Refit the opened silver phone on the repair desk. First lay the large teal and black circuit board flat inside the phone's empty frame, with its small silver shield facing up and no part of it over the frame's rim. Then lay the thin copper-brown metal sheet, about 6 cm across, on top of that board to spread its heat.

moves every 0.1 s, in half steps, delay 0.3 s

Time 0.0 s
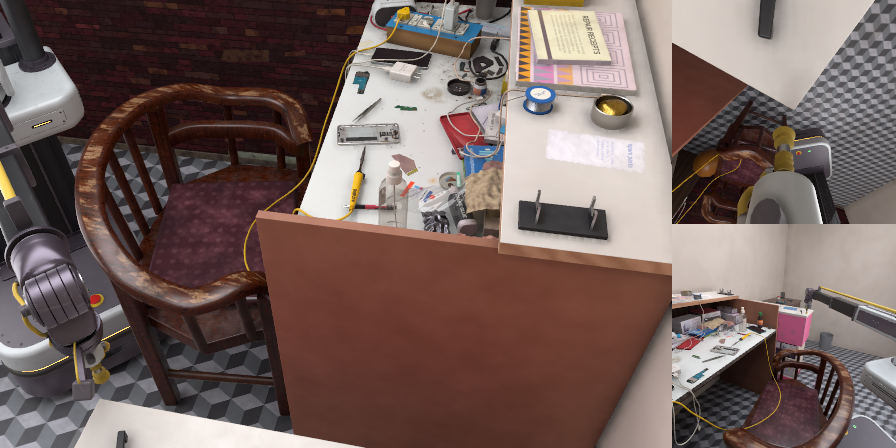C546 R406713379500600500417500445040e392667399

hold
R503500511
R509500529
R516500560
R525500586
R530500607
R533500616
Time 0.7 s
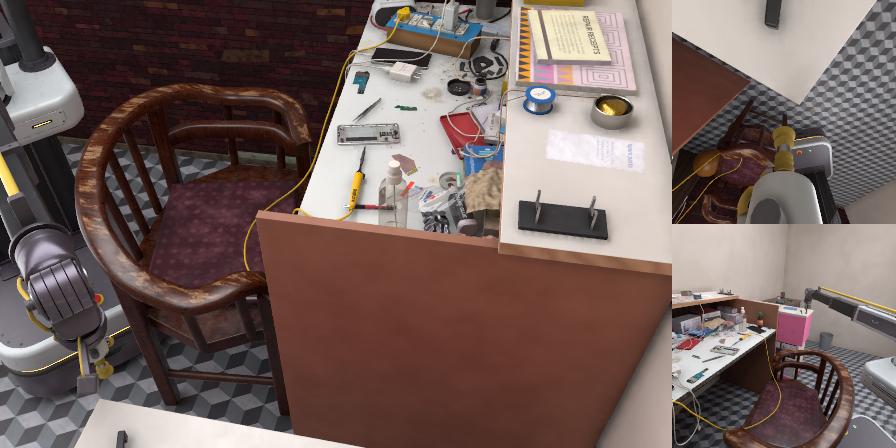C546 R407713382500600500417500445040e392667402

R532500617
R533500616
R534500619
R533500616
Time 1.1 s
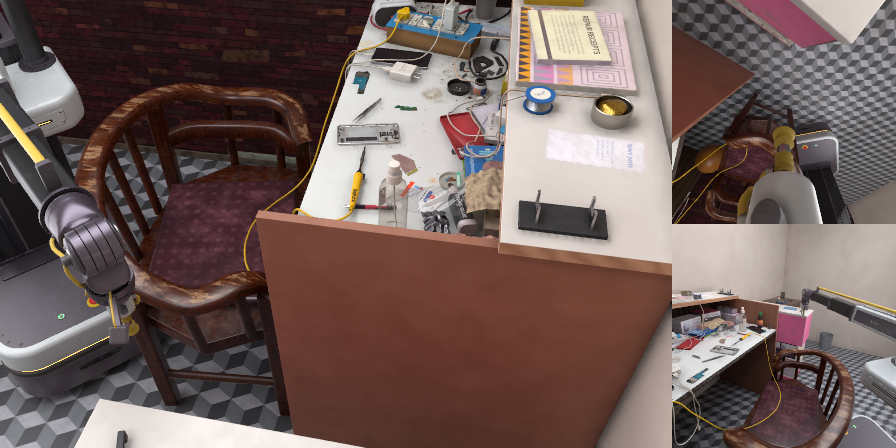C546 R413713403500600500417500445040e396667420

R534500619
R534500619
R533502616
R533502616
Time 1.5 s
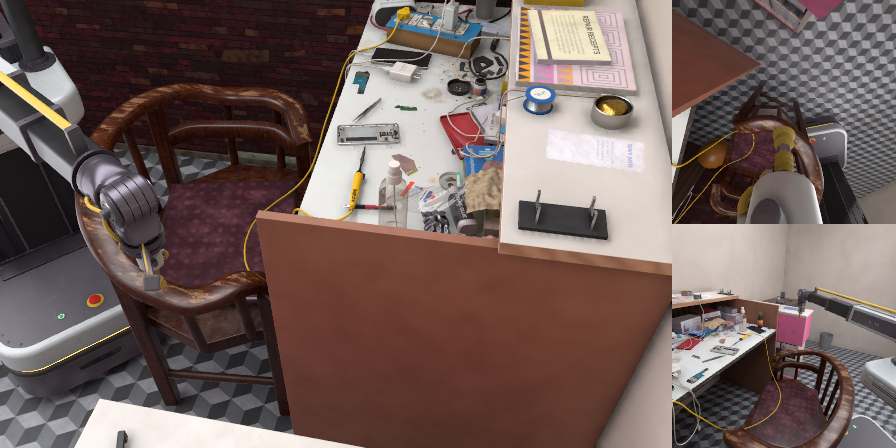C546 R419713426500600500417500445040e401667441

R535502617
R535500617
R536500616
R539502615
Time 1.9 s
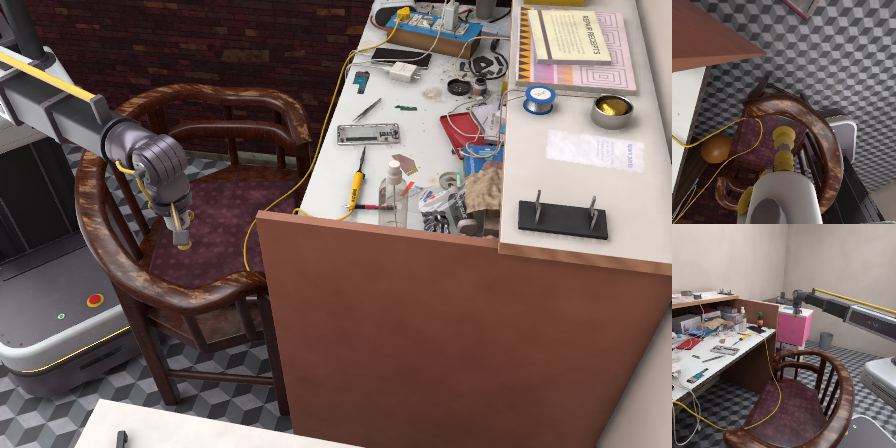C546 R426714449500600500417500445040e406668462

R543502617
R546504614
R547504612
R550504609
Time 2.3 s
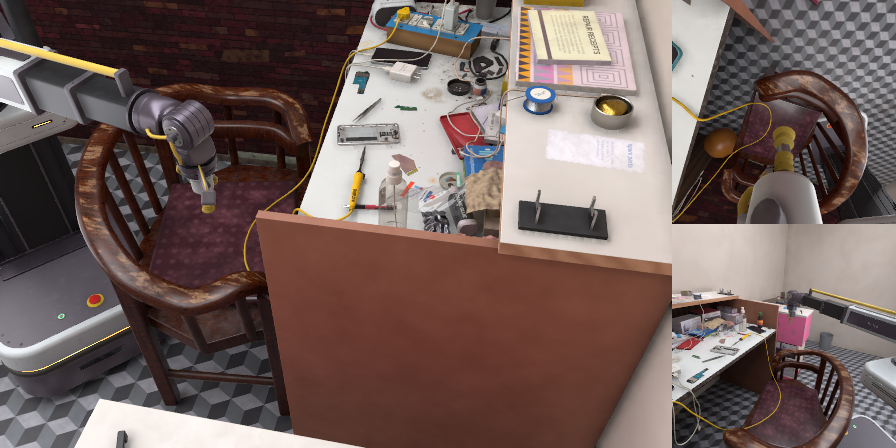C546 R433714472500600500417500445040e411668482

R553504609
R556506609
R556506609
R556506612
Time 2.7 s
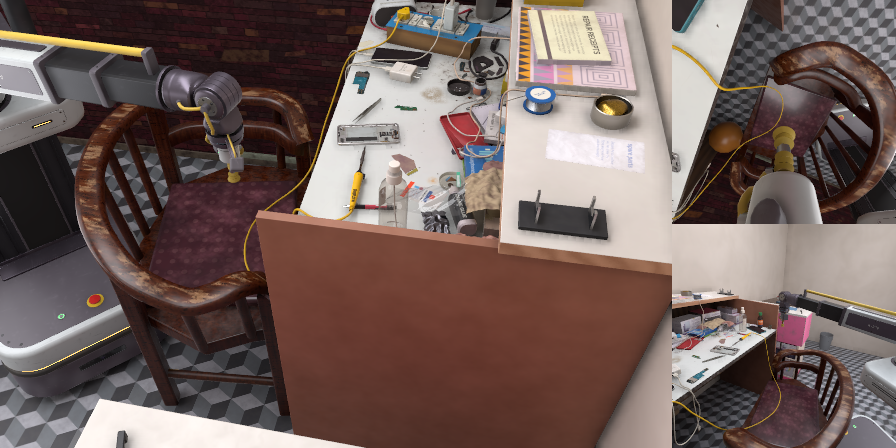C546 R442715491500600500417500445040e419669501

R554506610
R554506610
R556504609
R554504607
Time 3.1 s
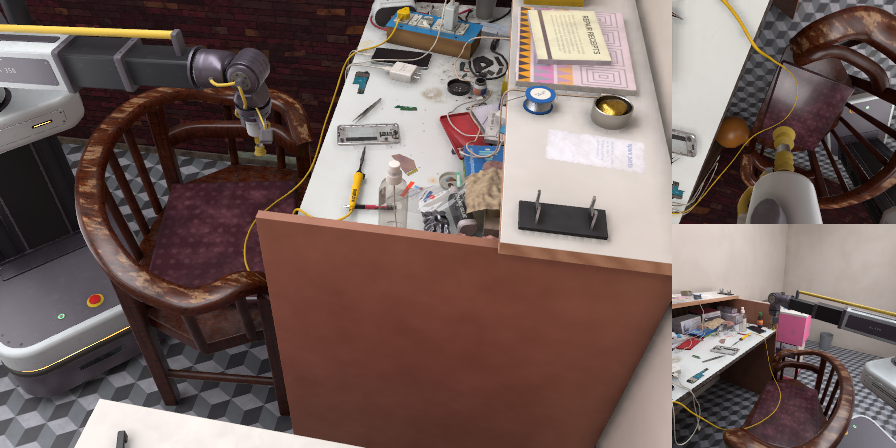C546 R453716512500600500417500445040e429670519

R554504610
R554506610
R556506609
R556506609
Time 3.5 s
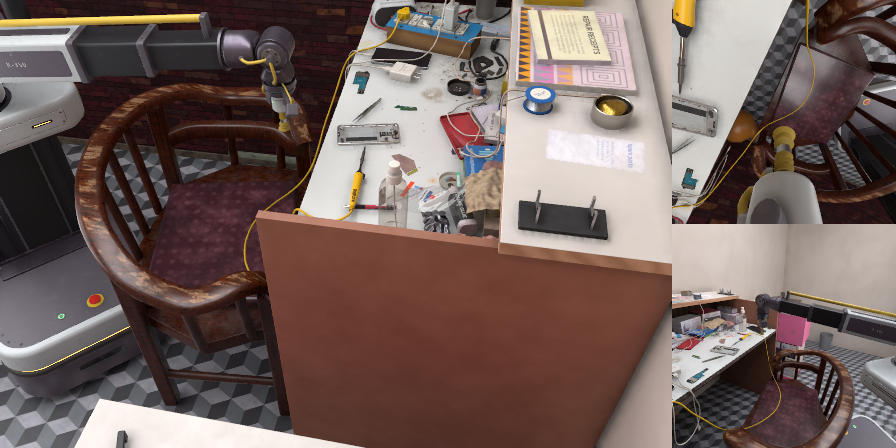C546 R465717536500600500417500445040e439670538

R554504607
R554504610
R554506610
R554506610
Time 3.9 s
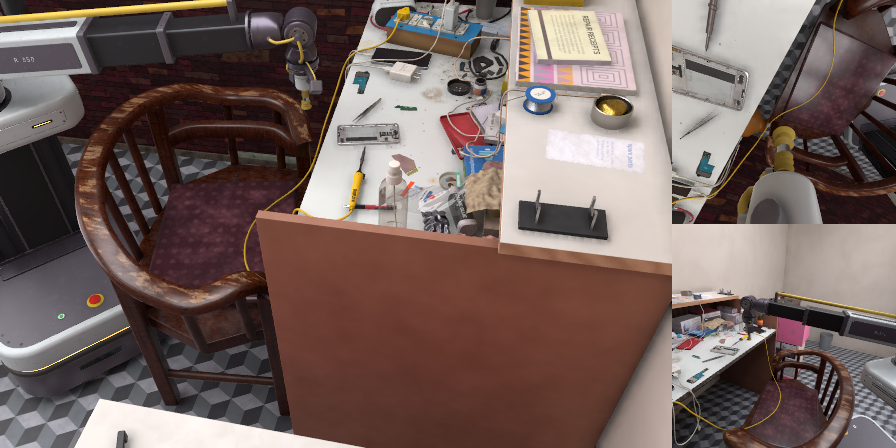C546 R476718558500600500417500445040e449671556

R554506607
R556506609
R556506609
R554508607
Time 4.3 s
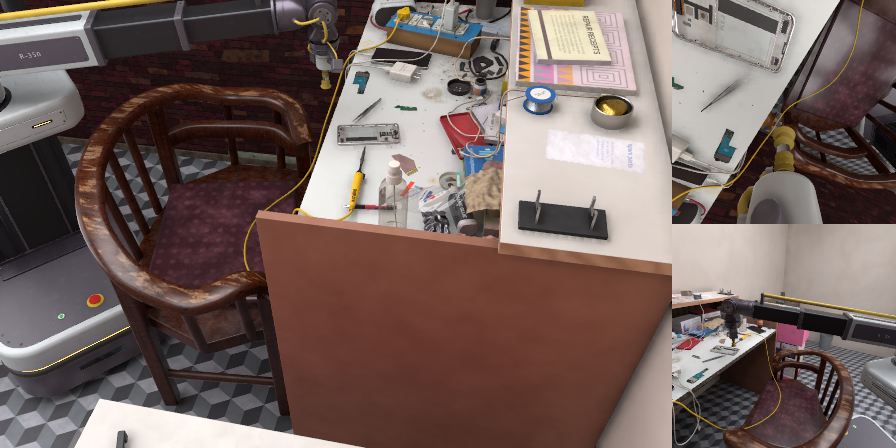C546 R486719579500600500417500445040e460672575

R551512605
R550522601
R540528579
R525534550
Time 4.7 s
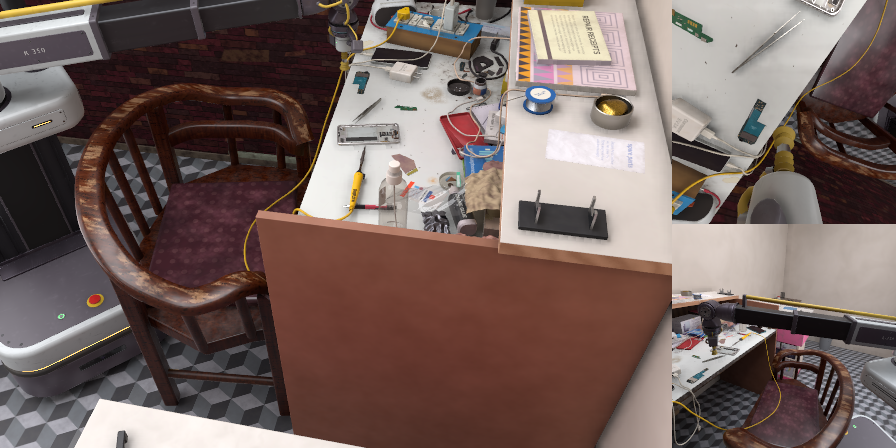C546 R497721601500600500417500445040e471673594

R511530523
R503522508
R500512503
hold
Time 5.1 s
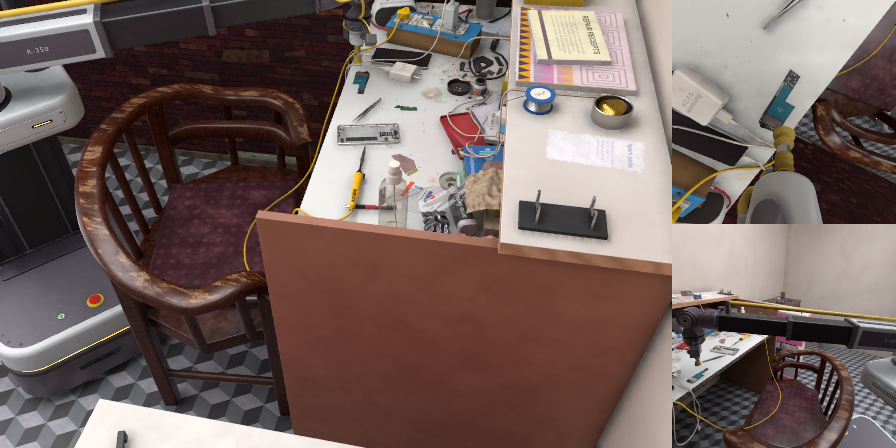C546 R504726614500600500417500445040e480678608

hold
hold
R501514496
R505530494
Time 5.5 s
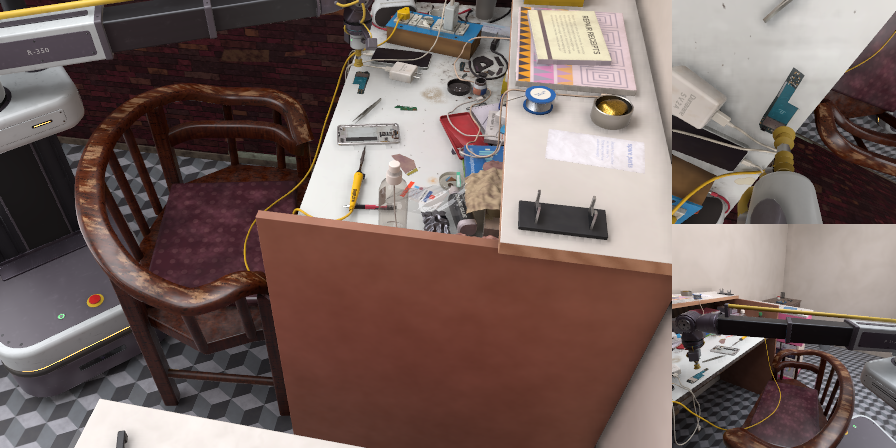C546 R504729615500600500417500445040e480681609

R505544494
R504548496
R501542496
R501530499
R500520500
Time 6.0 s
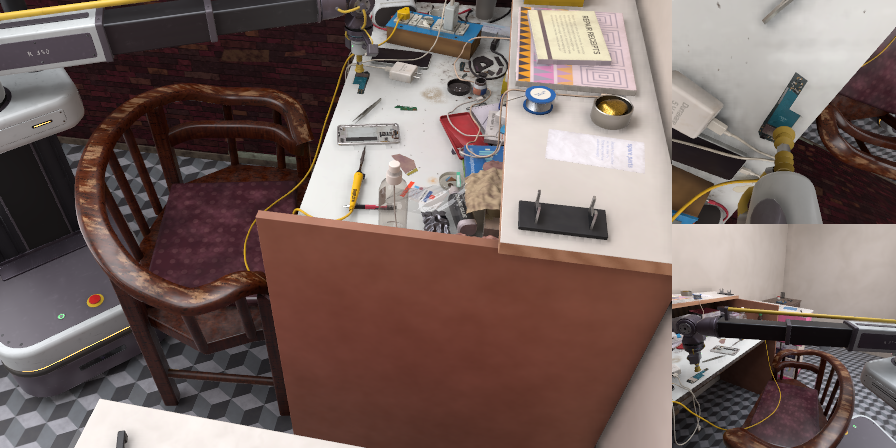C546 R505732614500600500417500445040e481685609

R500514500
hold
hold
R500502500500500500460
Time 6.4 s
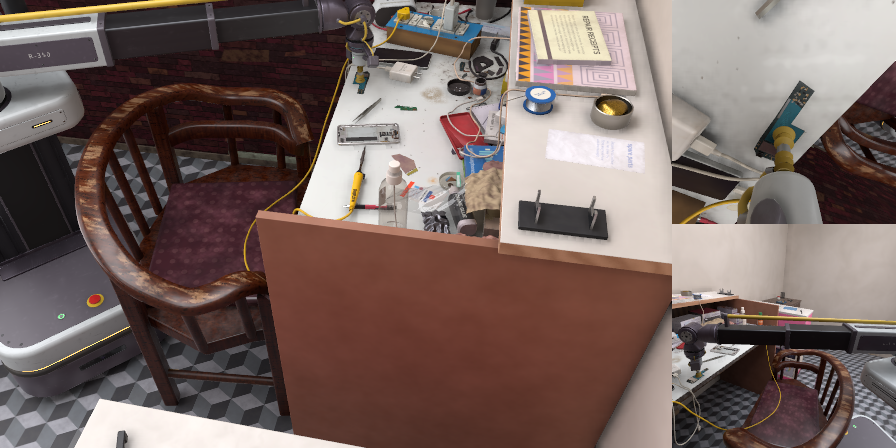C546 R505740614500600500417500445040e481691608

hold
hold
hold
hold
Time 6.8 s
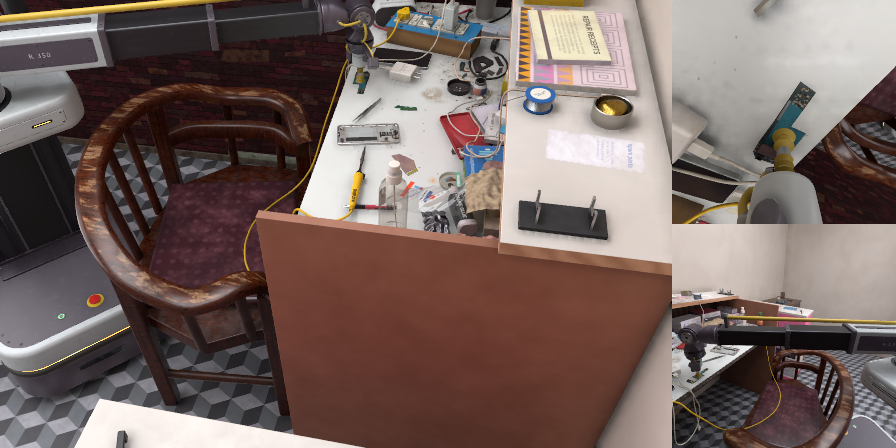C546 R505741614500600500417500445040e481692608

hold
hold
hold
R500480500
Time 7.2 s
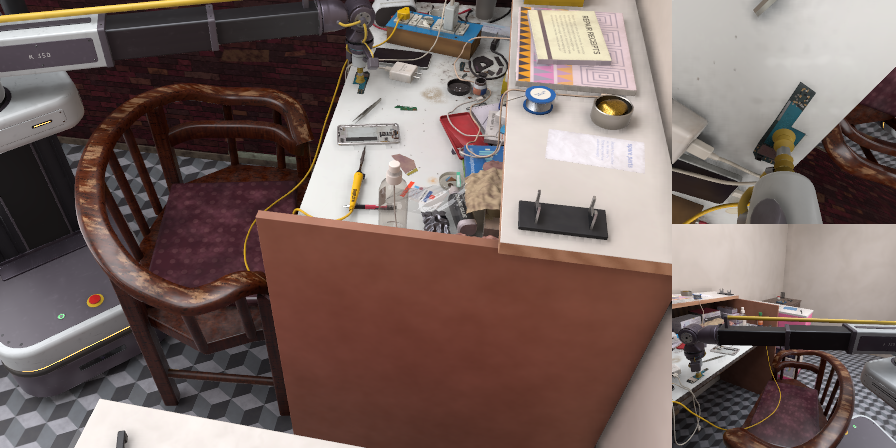C546 R505741614500600500417500445000e481692608

R500460497500502500500
R500444492500512500500
R501444484500524500500
R504450471500534500500
R503460460500540500500
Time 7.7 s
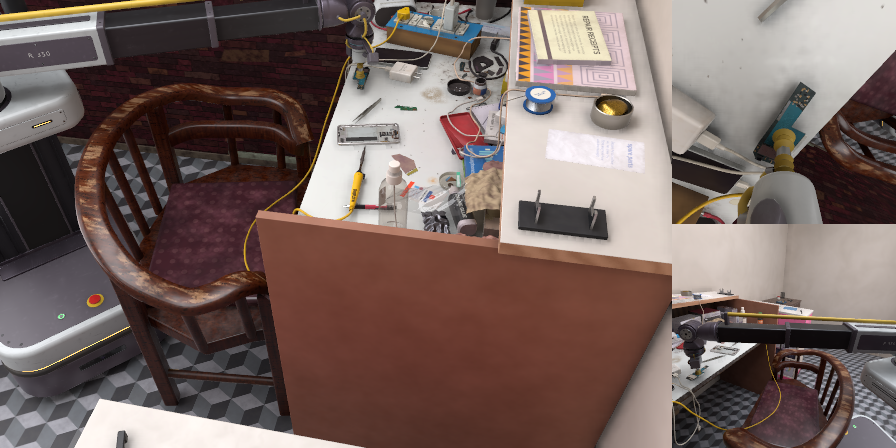C546 R505738614500600500417500445000e481689608

R506476449500542500500
R505486446500540500500
R505494443500540500500
R505498443500542500500
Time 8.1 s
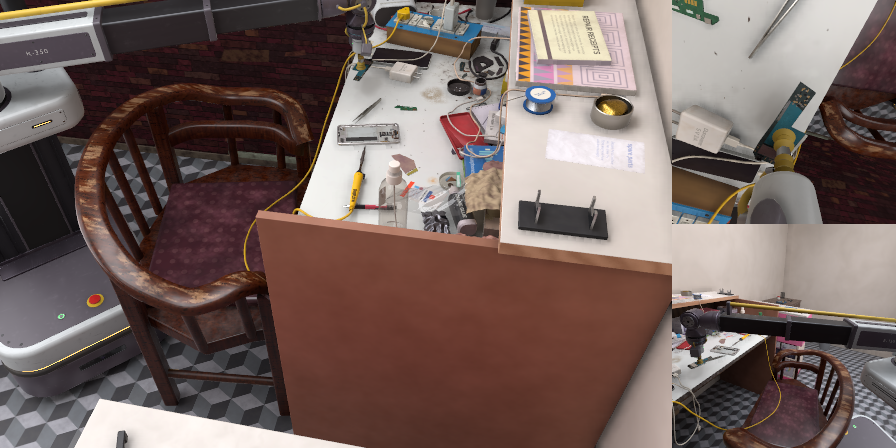C546 R506728609500600500407500463000e481680604

R505500443500542500500
R507502442500540500500
R507500442500540500500
R505500443500540500500
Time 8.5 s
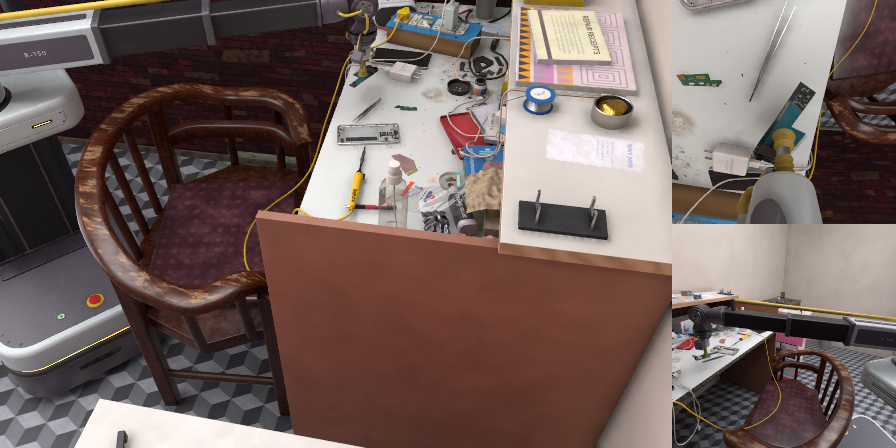C546 R507726597500600500400500494000e482678594

R505500443500542500500
R505500443500542500500
R507502442500542500500
R505502443500540500500
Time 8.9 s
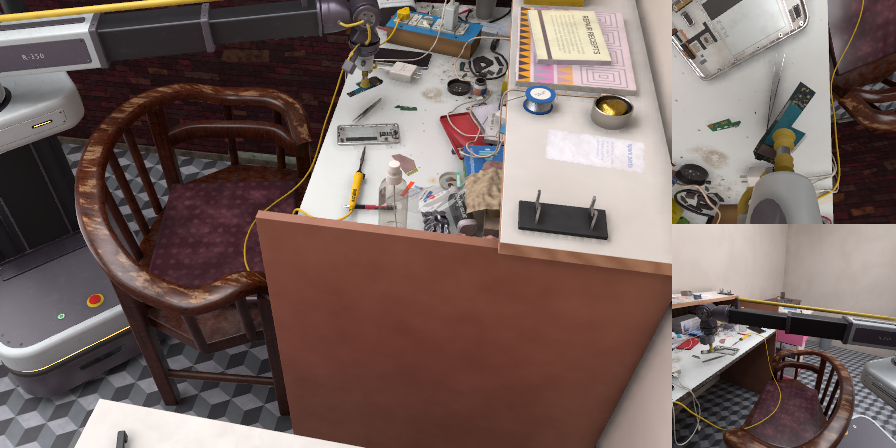C546 R508726585500600500402500521000e483679584

R505504443500540500500
R505506443500540500500
R507510444499542501500
R507514444499540501500
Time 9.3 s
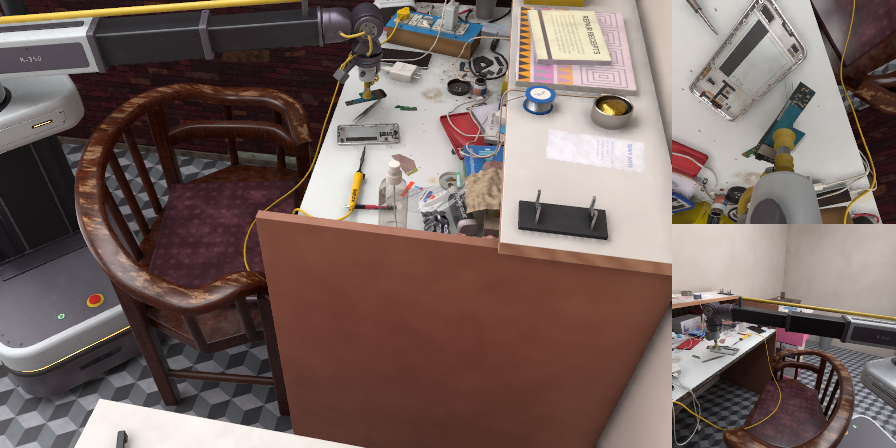C546 R509727574500600501412500548000e484679574

R506516452499526499500
R503516460
R501514472
R502510483
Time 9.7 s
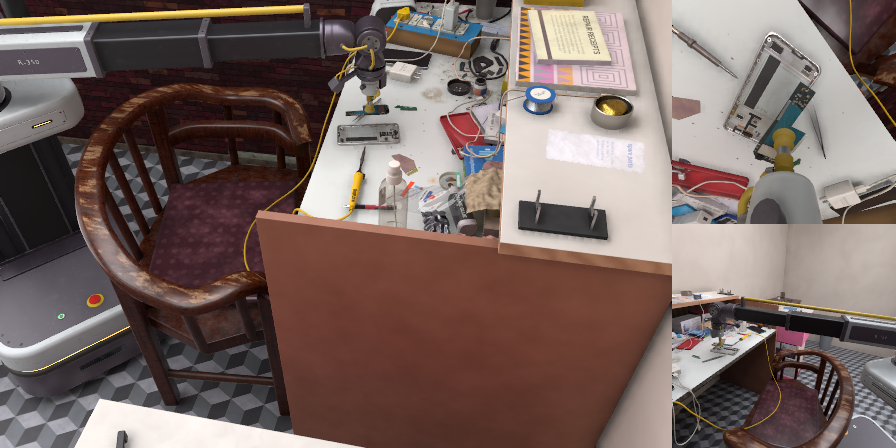C546 R510729564499600500426499568000e486680564

hold
hold
R500500500
hold
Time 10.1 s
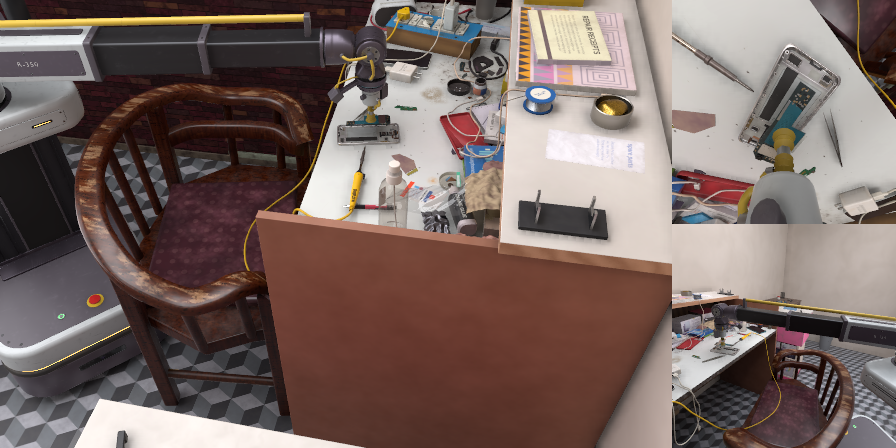C546 R511731558500600500429500571000e486683559

R500500500501500501500
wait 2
R500512500
R500526500
R500534500
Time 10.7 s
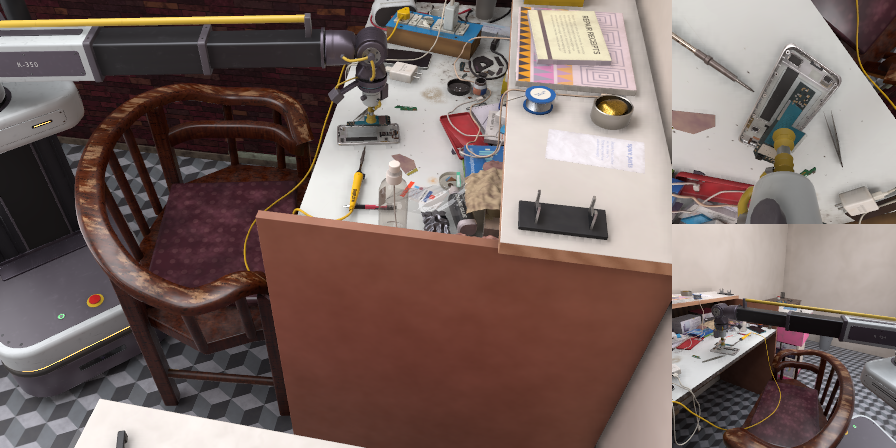C546 R511731558500600501429500571000e486683558

R500532500
R500524500
R500518500
R500514500
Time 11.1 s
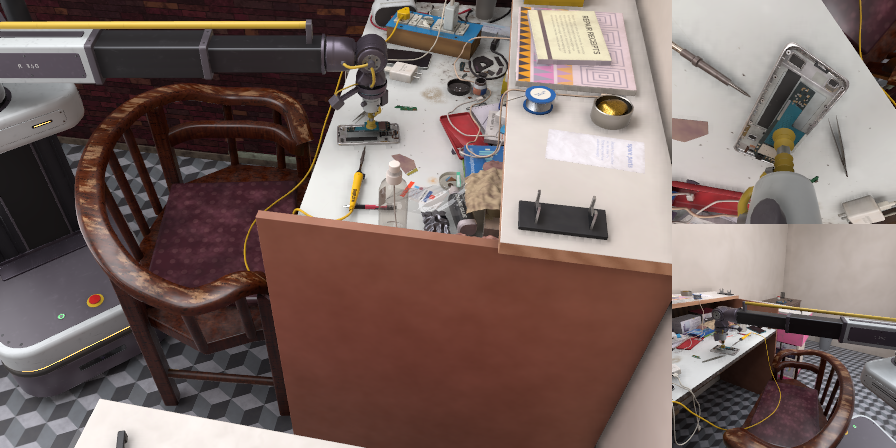C546 R511736558500600501429499571000e486687558

R500510500
hold
hold
R500504500500500500530
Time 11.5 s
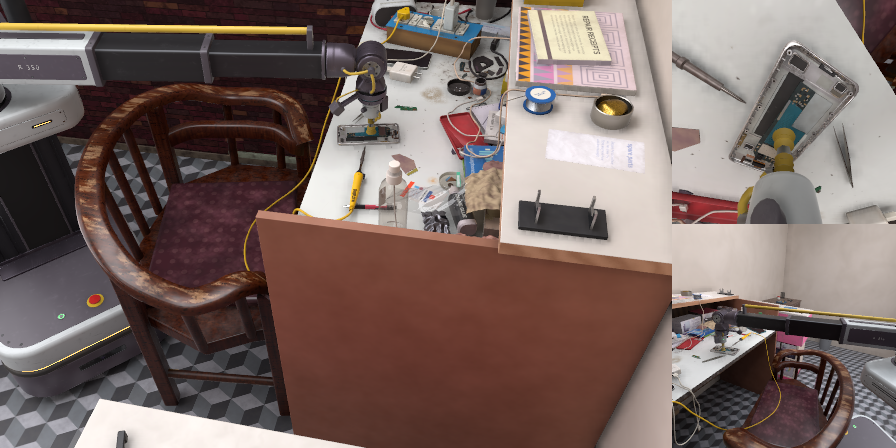C546 R511740558500600500429500571000e486690558

hold
hold
hold
hold
hold
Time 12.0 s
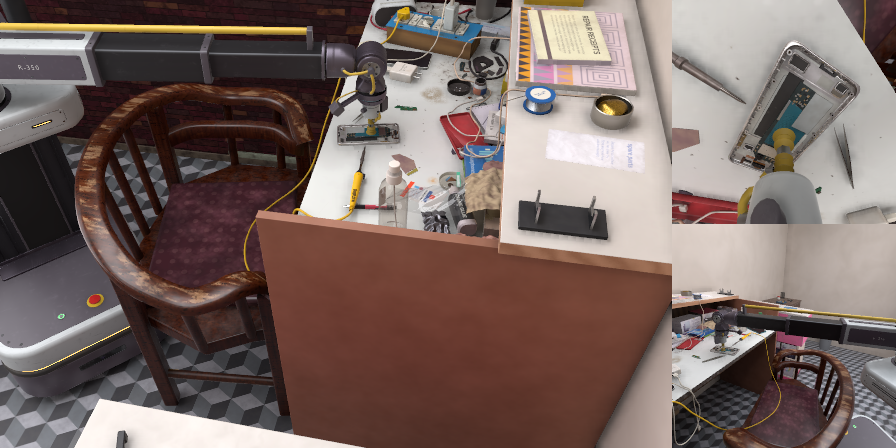C546 R511740558500600500429500571000e486691558

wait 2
R501482499
R503462494
R514440478
R529436456
R547452429
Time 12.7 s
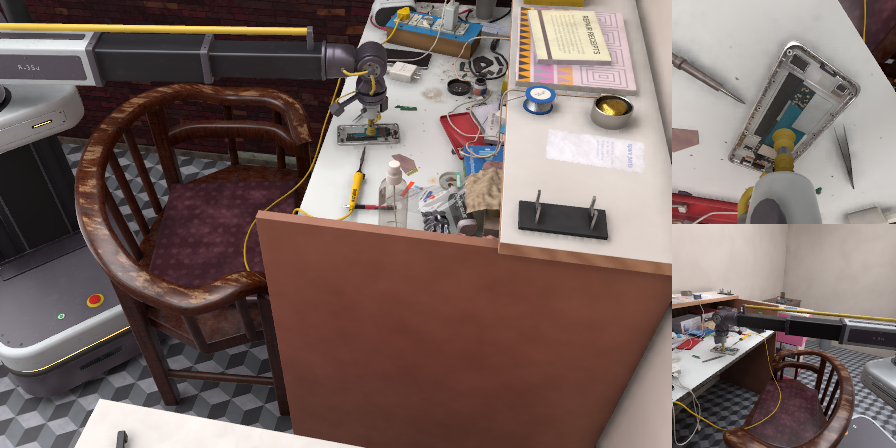C546 R511739558500600500429500571040e486690558

R559478413
R563498409499500501500
R558504415
R543504434
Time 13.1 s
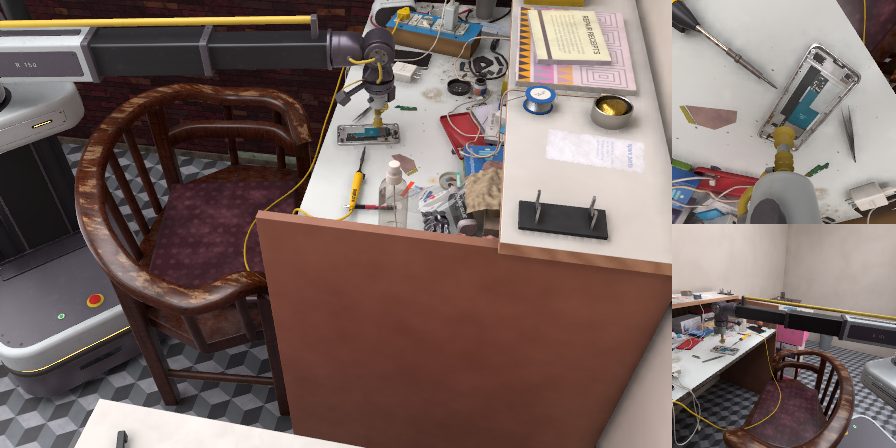C546 R516729550500600500429500571040e491681551

R531502453
R517502475
R511502485
R504500493
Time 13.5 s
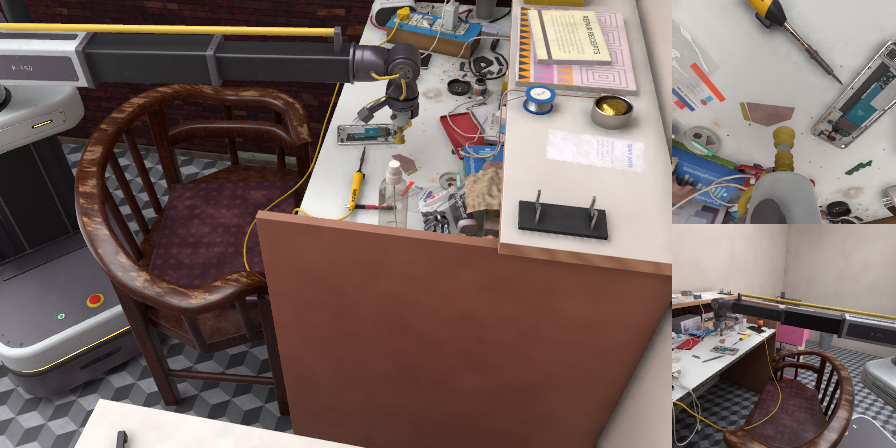C546 R527729534499600500429499571040e502681537

hold
hold
hold
R499516501
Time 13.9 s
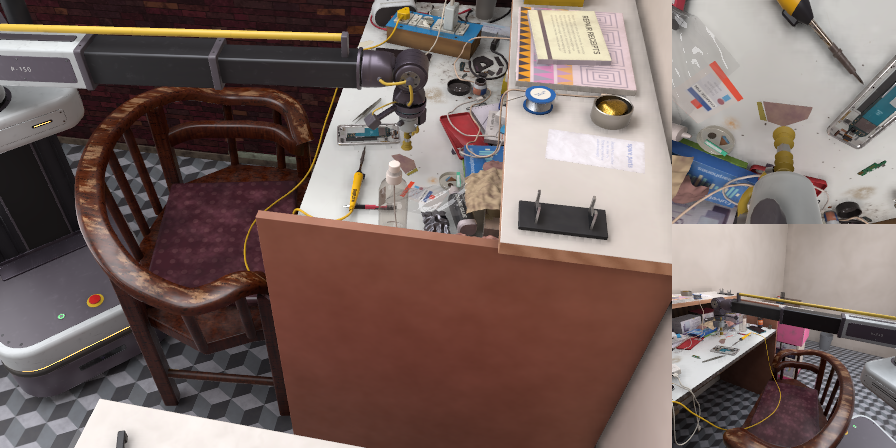C546 R530729530499600500429500571040e505681533

R499532501500500497500
R499546501
R500548500
R500542500
R500532500
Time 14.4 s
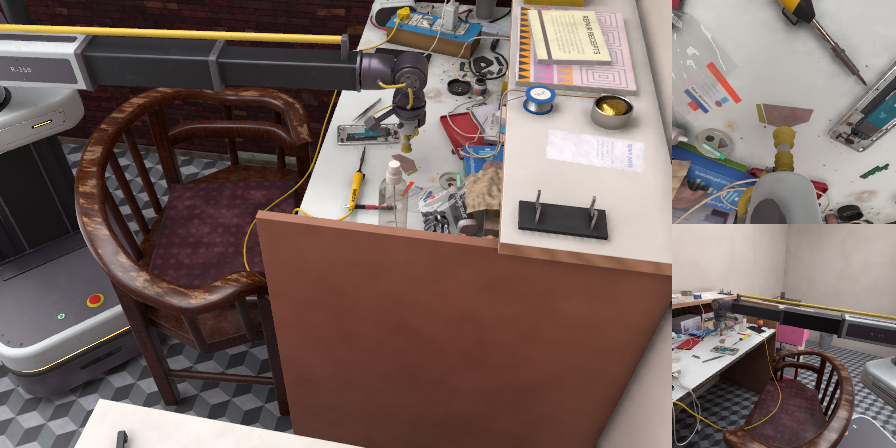C546 R530731530499600500429500571040e505683534

R500520500
R500512500
R500506500
R500504500500500500460
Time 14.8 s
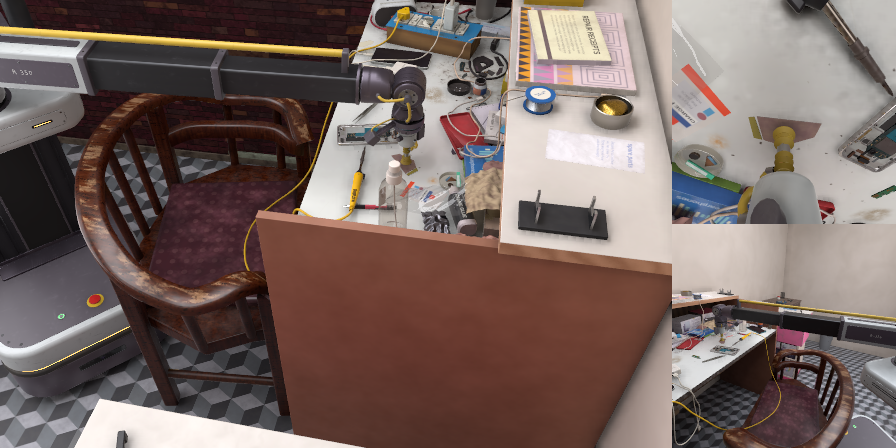C546 R530739530501600500429501571040e504691534

hold
hold
hold
hold
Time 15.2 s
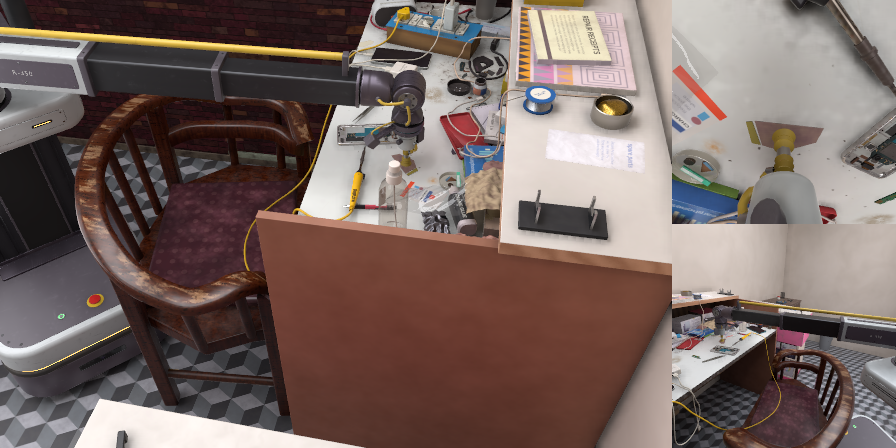C546 R530741530501600500429501571040e504692534

hold
hold
hold
R500482500
